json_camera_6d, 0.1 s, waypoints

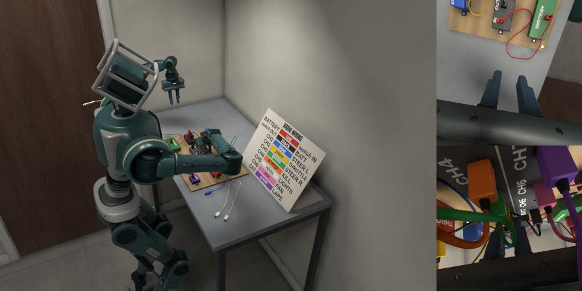R -88 -8 1859, -32 18 93, -90 25 -36, 13. L -231 -234 1925, 4 87 49, -91 24 -35, 25. Base. Camera 1109, -1 -82 -57
{"right": {"position": [-0.088, -0.008, 1.859], "rotation": [0.293, 0.952, -0.085, -0.902, 0.245, -0.356], "gripper": 0.013}, "left": {"position": [-0.231, -0.234, 1.925], "rotation": [0.423, 0.426, -0.800, -0.905, 0.241, -0.350], "gripper": 0.025}, "base": [0.000, 0.000, 0.000]}

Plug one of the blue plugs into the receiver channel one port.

{"right": {"position": [-0.088, 0.000, 1.864], "rotation": [0.294, 0.951, -0.100, -0.902, 0.241, -0.359], "gripper": 0.000}, "left": {"position": [-0.232, -0.234, 1.926], "rotation": [0.420, 0.421, -0.804, -0.906, 0.239, -0.349], "gripper": 0.025}, "base": [0.000, 0.000, 0.000]}
